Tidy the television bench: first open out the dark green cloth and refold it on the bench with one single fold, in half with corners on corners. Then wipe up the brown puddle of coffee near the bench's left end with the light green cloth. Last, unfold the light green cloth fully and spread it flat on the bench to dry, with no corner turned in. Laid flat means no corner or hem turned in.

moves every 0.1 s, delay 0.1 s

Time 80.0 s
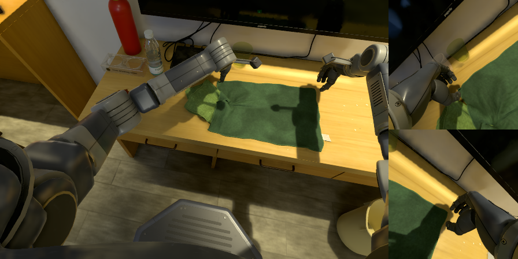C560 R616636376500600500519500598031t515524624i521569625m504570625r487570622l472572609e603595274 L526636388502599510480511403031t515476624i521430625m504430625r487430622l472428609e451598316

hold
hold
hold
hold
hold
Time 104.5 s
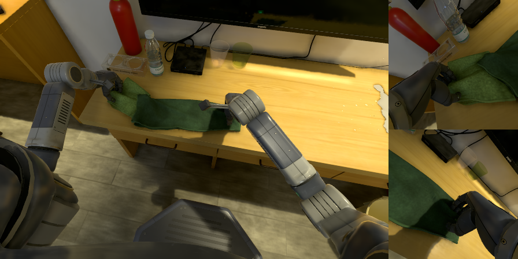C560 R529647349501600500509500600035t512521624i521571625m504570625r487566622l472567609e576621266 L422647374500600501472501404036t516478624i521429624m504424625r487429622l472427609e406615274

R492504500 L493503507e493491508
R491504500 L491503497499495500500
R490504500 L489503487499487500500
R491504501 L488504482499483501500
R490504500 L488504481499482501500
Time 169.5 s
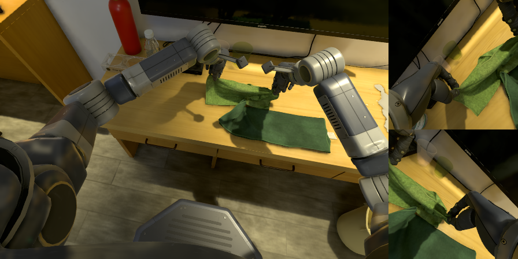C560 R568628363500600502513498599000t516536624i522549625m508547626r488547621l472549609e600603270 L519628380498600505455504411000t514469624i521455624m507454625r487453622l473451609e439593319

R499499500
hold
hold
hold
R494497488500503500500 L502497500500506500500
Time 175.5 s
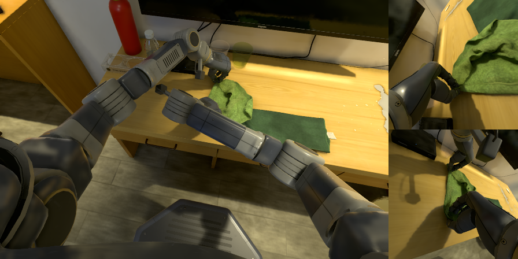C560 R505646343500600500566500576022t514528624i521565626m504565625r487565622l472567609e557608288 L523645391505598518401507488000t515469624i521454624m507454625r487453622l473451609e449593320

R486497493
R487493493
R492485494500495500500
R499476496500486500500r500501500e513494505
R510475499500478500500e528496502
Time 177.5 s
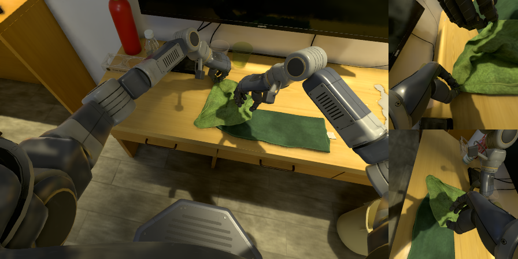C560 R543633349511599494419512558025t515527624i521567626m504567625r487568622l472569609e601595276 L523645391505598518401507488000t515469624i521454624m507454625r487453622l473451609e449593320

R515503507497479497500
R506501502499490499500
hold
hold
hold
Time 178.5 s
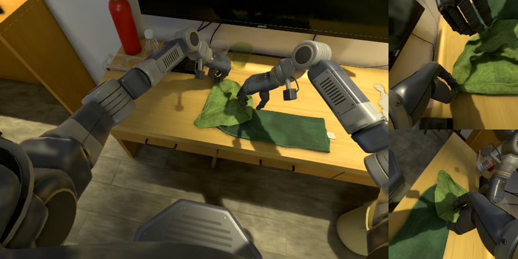C560 R548637351511599496406511532031t515524624i521570626m504570625r487571622l472573609e600593279 L523645391505598518401507488000t515469624i521454624m507454625r487453622l473451609e449593320

R498512498502496505500r500502500
R499512499
R499513499
R499512499
R500507499
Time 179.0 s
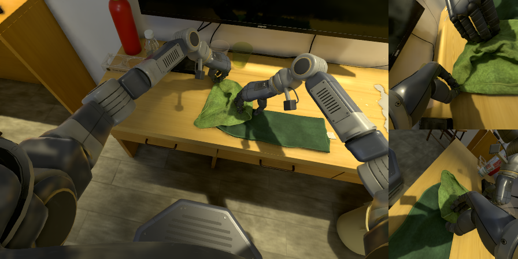C560 R547644351505600499404505528036t515521624i521573626m504573625r487573622l472575609e599598276 L523645391505598518401507488000t515469624i521454624m507454625r487453622l473451609e449593320

hold
hold
Rt500505500i500494500m500496500r500495500l500496500
Rt500506500m500495500r500494500l500495500
Ri500493500m500495500r500494500l500495500
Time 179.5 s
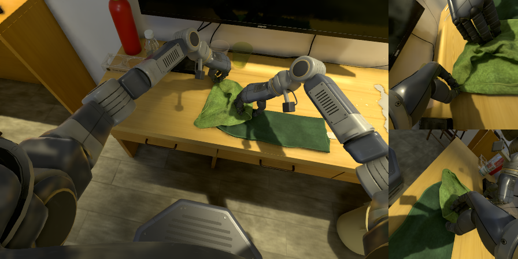C560 R547645351505600499404505528031t515524624i521569626m504571625r487571622l472573609e598598276 L523645391505598518401507488000t515469624i521454624m507454625r487453622l473451609e449593320

Rt500505500i500493500m500495500r500494500l500495500
Rt500504500i500493500m500495500r500494500l500495500
Rt500504500i500493500m500495500r500494500l500495500
Rt500504500i500493500m500495500r500494500l500495500
Rt500505500i500493499m500495500r500494500l500495500
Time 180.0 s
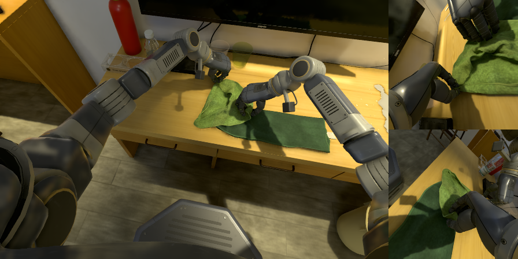C560 R547645351505600499404505528015t515531624i521559626m504563625r487561622l472565609e598598276 L523645391505598518401507488000t515469624i521454624m507454625r487453622l473451609e449593320

Rt500505500i500492499m500495500r500494500l501495500
Rt500505500i500494499m500495500r500494500l501495500
Rt500505500i500495499m500495500r500494499l500495500
Rt500505500i500495499m500494500r500494499l500495500
Rt500506500m500494500r500495500l500495500
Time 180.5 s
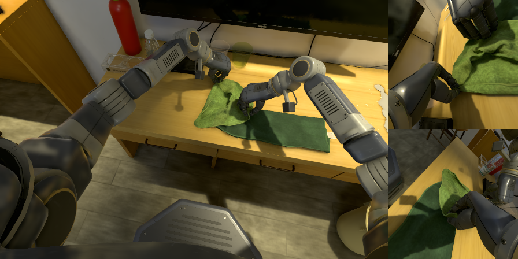C560 R547645351505600499404505528001t515536625i522551626m504555626r487551622l472557609e598598276 L523645391505598518401507488000t515469624i521454624m507454625r487453622l473451609e449593320

Rt500508500m500494500l500495500
Rt500507498i499497499m500498499l500495500
Rt502519493i498490496m500495497
Rt503531487i497483493m501491495
Rt505538481i497479490m501489494
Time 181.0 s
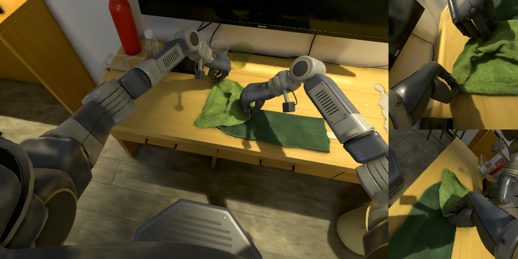C560 R547645351505600499404505528000t514538626i521550626m504551626r487547622l472549609e598598276 L523645391505598518401507488000t515469624i521454624m507454625r487453622l473451609e449593320

R499498500
R498493499
R497488499
R496485499
R495485498
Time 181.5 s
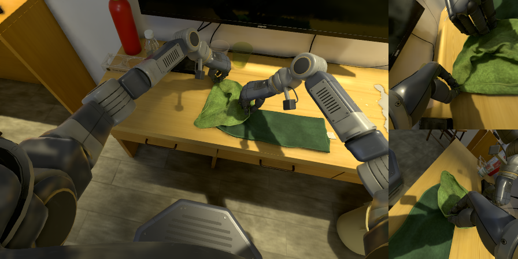C560 R546642351505600499404505528000t514539625i522550625m504550625r487547622l472549609e598598277 L523645391505598518401507488000t515469624i521454624m507454625r487453622l473451609e449593320

R496485498
R496486499e503491505
R497491499e502493504
hold
hold
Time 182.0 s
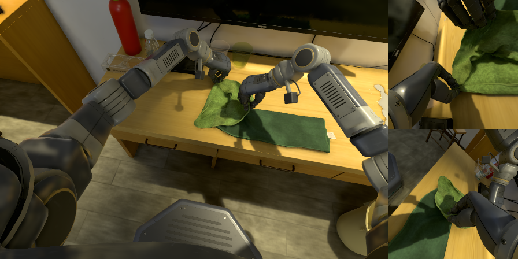C560 R544636350505600499404505528000t514539625i522550625m504550625r487547622l472549609e600594278 L523645391505598518401507488000t515469624i521454624m507454625r487453622l473451609e449593320

hold
R490494495500499501500
R480489490500498501500
R475487489
R475489489500498501500
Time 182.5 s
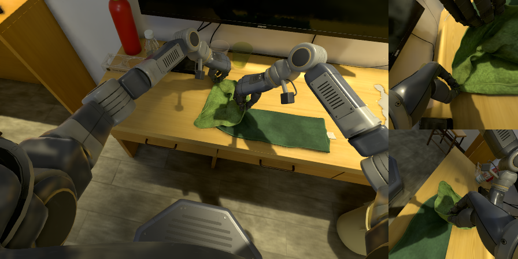C560 R539633348504600499404504526000t514539625i522550625m504550625r487547622l472549609e599595278 L523645391505598518401507488000t515469624i521454624m507454625r487453622l473451609e449593320

R475493489500497501500
R475498490500498502500
R474502490501498502500
R474505491501497502500e493503504
R474507492500497502500
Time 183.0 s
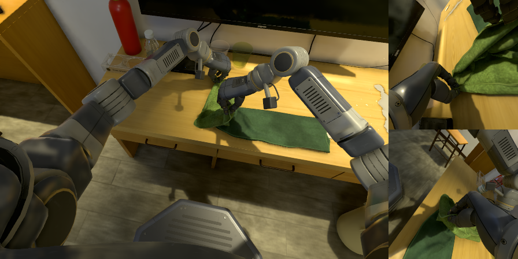C560 R524631342501600500402501522000t514539625i522550625m504550625r487547622l472549609e596597280 L523645391505598518401507488000t515469624i521454624m507454625r487453622l473451609e449593320

R476509493500497501500
R479512494
R481515496501498500500
R483516497
R486516498500498500500
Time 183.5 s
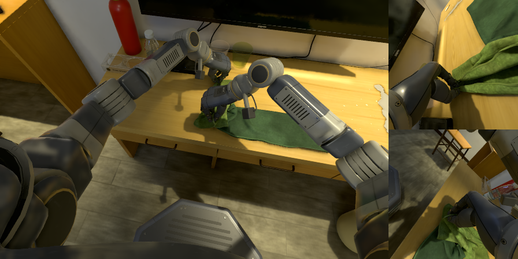C560 R512638340500600500401500517000t514539625i522550625m504550625r487547622l472549609e591599282 L523645391505598518401507488000t515469624i521454624m507454625r487453622l473451609e449593320

R489515498
R492513499t505536482i497480490 Lt503469488
R496508499t503526488i498489495m501496497r500504500l499504500 Lt502476492i499507497m497502498r500495500l499496500
Rt502506496i499504500m500507499r500513501l499510501 Lt500491498i500493501m497491500r500491500l499491501
Rt501491499i500512500m500514501r500515500l500515500 Lt500502500i500485502m498484501r499484500l499484501
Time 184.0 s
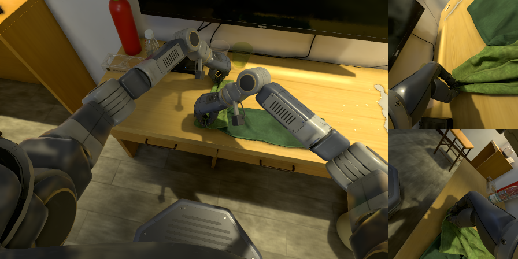C560 R508645339500600500401500516000t514540625i521551626m504551625r487550622l472551609e587602283 L523645391505598518401507488000t515467624i520453625m505453625r487451622l472449609e449593320

Rt501488500i500514500m500513500r501509499l501513500 Lt500505500i500483500m499487500r501488500l500489500
Rt501487501i500512499r500507499l501507499 Lt500507501i500486499m500489500r501492500l501491499
Rt500494501i500505500r500504500l501504500 Lt500503501i500494500m500495500r501496500
Rt500499500i500501500l500502500 Lr500498500
R499499499i500499500m500499500 L499499499i500501500
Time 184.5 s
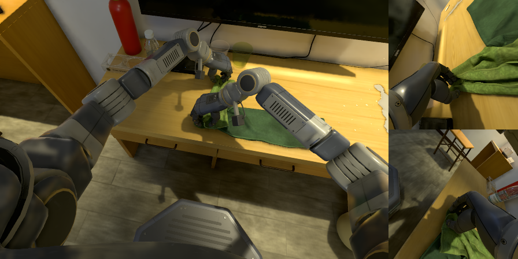C560 R508645339500600500401500516023t515528625i521566625m504565625r487565621l473567609e587602283 L523645391505598518401507488022t515471625i521434625m504435625r488435622l473433609e449593320

R493500498 L493500501
R487500496i500499500 L487500503
R485500494 L485500504
R486499494m500501500r500501500e496498504 L485498503t500501499i500499500m500499500r500499500l500499500
R489494496500501500500 L487493501500498500500
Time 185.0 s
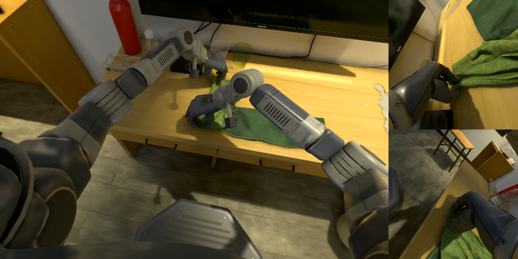C560 R503645337500600500401500516021t515529624i521565625m504564625r487565622l472567609e585602284 L518646392505598518401507488021t515471625i521435625m504435625r488435622l473433609e447593319

R492488497500503500500t500498500i500502500m500502500r500502500l500502500 L491487500499496500500t500502500i500498501m500498500r500498500l500498500e489496501
R496482498501504500500 L494482498498495500500e489494503
R502478499501505501500t500498500i500502500m500502500r500502500l500502500 L496478496498494499500t500502500i500498500m500498500r500498500l500498500e489496501
R513479502500507501500 L493480493498491499500t500501500e485500498
R523483505500510500500t500499500i500501500m500502500r500501500l500501500 L489484489497488500500t500501500e480503494
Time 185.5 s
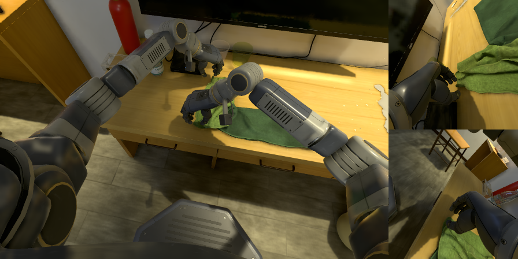C560 R501637337499600501403499523025t515527624i521567625m504567625r487568622l472570609e585600285 L513637392504599516403508478026t515474624i521433625m504433625r488432622l473430609e440592319

R534488508500513500500t500499500i500501500 L485489485497485500500r500499500e476507491
R543491511500515501500t500499500i500501500r500501500l500501500 L482493482497483499500t500501500i500499500m500499500l500499500e474510487
R547492512500516501500t500499500i500501500l500501500 L481495480497483499500e476510486
R547492511501516501500t500498500i500501500m500501500r500501500l500502500 L481495480496483499500t500502500m500499500r500499500l500499500
R546493511501516501500i500501500 L481494481496482499500t500501500l500499500
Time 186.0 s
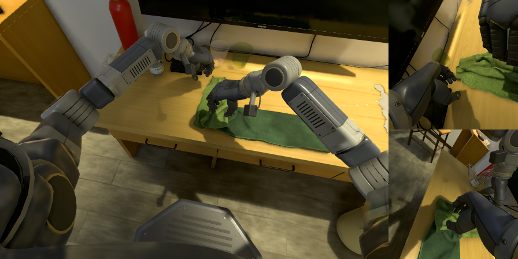C560 R522631343498600501412498548028t515525624i521568625m504569625r487569622l472571609e596600277 L504632383501599511413507450029t515475624i521431625m504431625r488431622l473429609e426596313

R546493512500516501500i500501500r500501500e515499483 L480494481496482500500t500501500i500499500m500499500r500498500l500499500
R547492512500516500500i500501500e514497485 L480495481496483500500l500499500
R544492511501515500500e511498487 L482495482497484499500
R526495506500510500500e506499492 L489497489498490500500
R508498502e502499499
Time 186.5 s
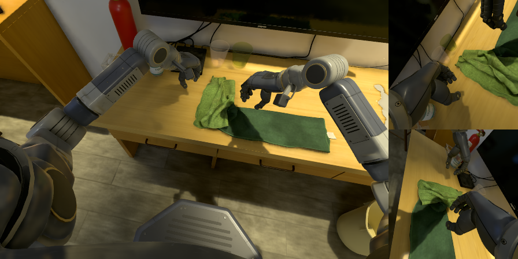C560 R547627349497600503430496572031t515524624i521570625m504569625r487570622l472572609e604600267 L494630373500600506434504425031t515476624i521430625m504430625r488429622l472428609e418602305

Re500499501 L500500499
L500499499500500500500
R499500499 L500499499
hold
hold
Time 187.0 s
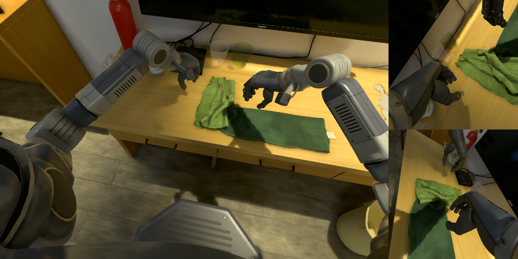C560 R547627349497600502431496572031t515524624i521570625m504570625r487570622l472572609e604600267 L493630372500600505434504425031t515476624i521430625m504430625r488429622l472428609e417602304

R495501509501496500500 L504501493500493500500t500501500i500499500m500499500l500499500
R491502519502493499500 L507502487499485499500
R490502523502492499500 L508502485499483499500
R490502522501492499500 L508501485500483500500t500501500i500499500m500499500r500499500l500499500
R490503522501492499500 L508502485500483500500e511506501
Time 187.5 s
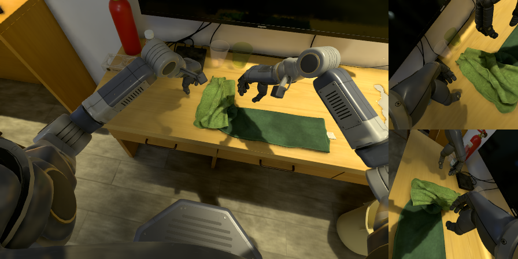C560 R544629358498600504424496565031t515524624i521570625m504570625r487570622l472572609e601598273 L496631367500600504451503413032t515477624i521429625m504429625r488429622l472427609e420605303

R490503522502492499500 L508502485499483499500t500501500l500499500
R490503522502492500500 L508502486499483499500
R490502521502492500500 L508502486500483500500t500501500m500499500r500499500l500499500
R490503521502492499500 L508502485500483500500
R490503522501492499500 L508502485499483499500t500501500i500499500
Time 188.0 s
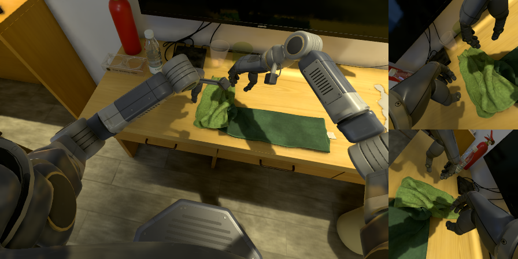C560 R538630370499600506415496552031t515524624i521570625m504570625r487570622l472572609e594593285 L501632360500600503483503402034t515478624i521429625m504428625r488428622l472426609e427609303

R490503522501492499500 L508502485499483499500
R490504521502492499500 L508503485499483500500
R491507519502492499500 L509506485500483500500e520501504
R491509518502493499500 L509509486500483500500e520501503
R490513516502493500500 L509511487500483500500e521502501
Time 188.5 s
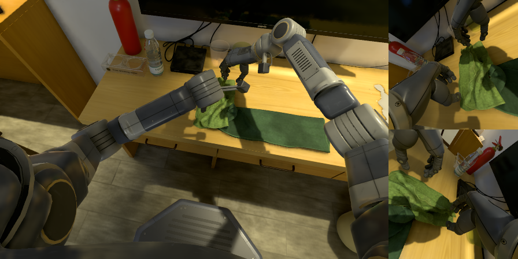C560 R533634382499600508408496538031t515524624i521570625m504570625r487570622l472572609e581586297 L506635352500600502516502401036t514478624i521428625m504428625r488427622l472426609e437611304

R491515513502494500500 L509512487500484500500
R494516509501496499500 L507514490500488500500
R496514506501497499500 L505514493499493500500
R497514502 L502514497
R499513499 L501514499500499500500
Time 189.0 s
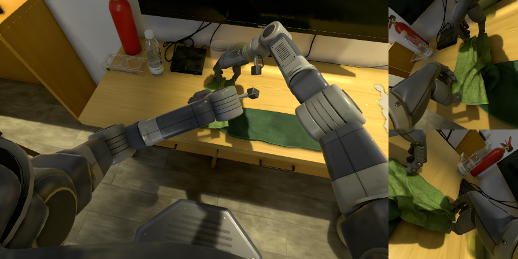C560 R529643388499600510404496529031t515524624i521570625m504570625r487570622l472572609e563580304 L509643347500600501537501407036t514478624i521428625m504428625r488427622l472426609e446614302

R501513498 L500514499
R502512497500502500500 L500512500500501500500
R507507499500507500500 L498507505500507500500
R515506499499513500500 L496505511500514501500t501500500
R519506499498516500500 L494504515500516501500e481498500
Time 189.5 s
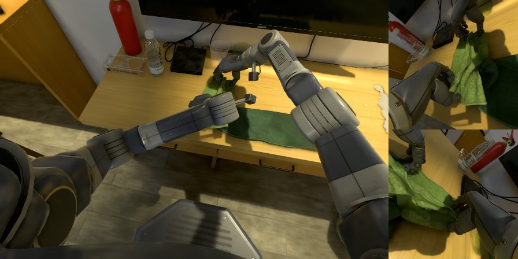C560 R531647389500599510407496536028t515527624i521570625m504570625r487570622l472572609e563582304 L509647349500600501531501405038t515481624i521428625m504428625r488427622l472426609e445615301

R520505498498517501500t501495501 L494504515500516501500t501496500e481497501
R520505496499517501500t501493502e529513485 L496504515501517501500t500497500r500502500l500502500e482498500
R520505495499517501500t500491502 L497504515501517501500t500492499i500503499m500502499r500506500l500506500e484497500
R519505494499517501500t500490502m500500501 L498504516501516500500t500488498i500505499m500503499e486496501
R518506493499517500500t500490502 L499504516501516500500t501486498i500505499
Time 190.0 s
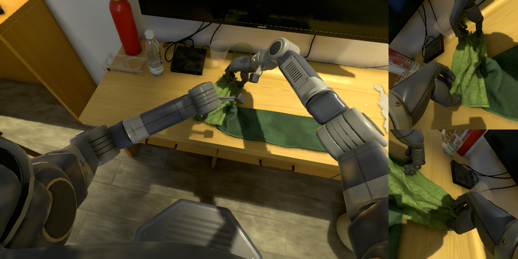C560 R540647389501600508423496563026t515528624i521570625m504570625r487570622l472572609e578589297 L508647357500600501500501400037t515481624i521430625m504429625r488431622l472430609e436613302

R518506492499517500500t500489502 L500504516501517501500t501490499m500502500
R518506491498516501500t500489502 L501503516501517501500t500495500r500502500l500502500
R518506490498516501500t501489502 L502503516501516500500t500500501m500501500r500503500
R517506489499517501500t501489501 L503503516501517500500t500502501i500500501l500502500
R517506488499517502500m500501499 L504504516501517500500l500502500
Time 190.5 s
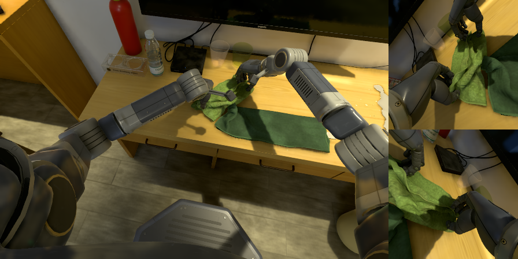C560 R549646385502600506445496584030t515525625i521570625m504570626r487570622l472572609e589593289 L509647365499600501469501405026t515473624i521433624m504432624r488435622l472433609e431610304

R516506488499517502500e514506485 L505504516501516500500m500501501r500501500
R515507487499517501500 L506504515501516501500t500499500
R514507486499516501500t500492501 L507505515501517500500t500499500r500501500l500501500e499487511
R514507485499516501500t499492501 L508504514501517500500r500501500
R513507485499517501500 L508504514501516500500
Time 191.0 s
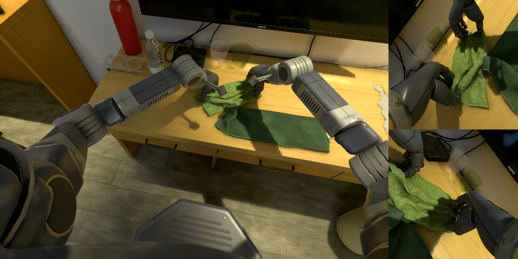C560 R557647380501600505474496596032t516523624i521570625m504570625r487570622l472572609e596596282 L512647373499600502441501419029t515477624i521433625m504433625r488437622l472435609e430603310

R512507484499517501500 L510505513501517500500t500498500
R511507483499517501500 L510504513501517500500
R510506483499517501500t499492501 L512504512501516499500
R509506482500517501500 L513504511501516499500
R508507482500517501500t499493501e501511487 L513504510501517500500t500497500
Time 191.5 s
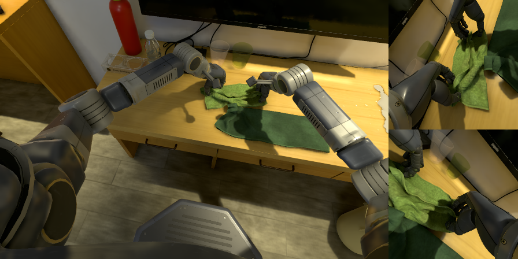C560 R563647371501600504508496600032t516523624i521570625m504570625r487570622l472572609e597603273 L519647381499600503418501443031t515478624i521433625m504433625r488437622l472435609e437596317

R507507483500516501500 L513504510501516499500
R505506488499510500500t498493501 L508504506501510499500
hold
hold
hold
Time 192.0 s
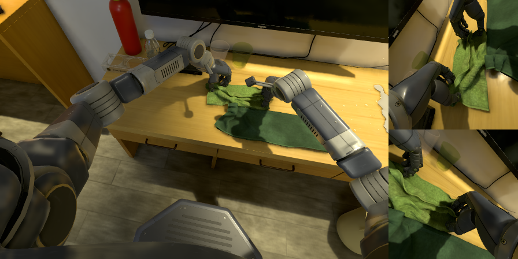C560 R565646367500600504523496597032t516524624i521570625m504571625r487570622l472572609e598604271 L522647383499600503410501456031t515479625i521433625m504433625r488437622l472435609e442593320

R500496497 L500494500
R500486497 L500484499
R501479497m500499500 L500477496r500501500l500501500e492491503
R503477493t500498499i500505500m500504500r500505500l500505500 L498476491501499499500t500503500i500494500m500495500r500491500l501490500
R507482484t501500499i500506500m500506500r500507500l500507500 L497482480501495500500t500505500i500493500m500493500r500488500
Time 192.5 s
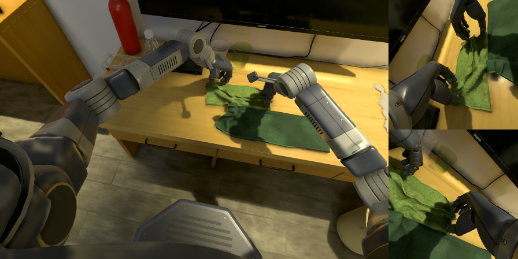C560 R565640366501600503523497597039t514516625i521570625m504570625r487570622l472572609e598603271 L522640382500600504410502456028t515476624i521433625m504432625r488437622l472435609e440591320

R512488476500499500500t501502499i500504500m500504500r500504500l500504500 L495488469501490501500t500502500i500496500m500496500r500491500
R515491470499498501500t501494500i500509500m500509501r500509500l501506500e513503475 L494491460501487501500t500504500i500496500m500496500r500494500l500494500
R516493466498498501500t500497500i500504500m500504500r500504500l500504500e513503472 L493493454500487501500i500497500m500497500r500496500
R517496465498499500500t500490500i500510500m500511500r500511500l500511499e510506469 L495495453500486502500t500504500i500496500m500496500r500496499l500495500
R518498466498499500500t500497500i500503500m500503500r500503500l500504500e507507468 L499498455500486502500
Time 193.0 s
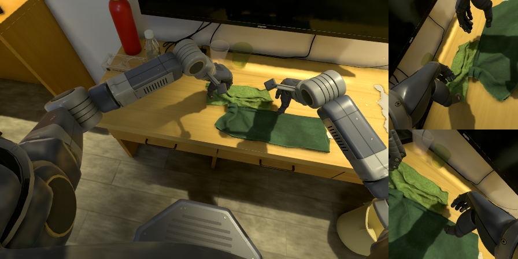C560 R573635351500600502521498598052t515513624i521580626m504580625r487581622l472582610e605604259 L519635362497600505421501438042t515482624i521425625m504424625r488424622l473422610e429595315

R518502466t500491500i500509500m500509500r500509500l501506499e504508465 L507503458500485501500
R516506468 L512506463499485501500r500499500
R509504481 L509504478499491500500
R503501494l500501500 L504501493500497500500
Rl500501500
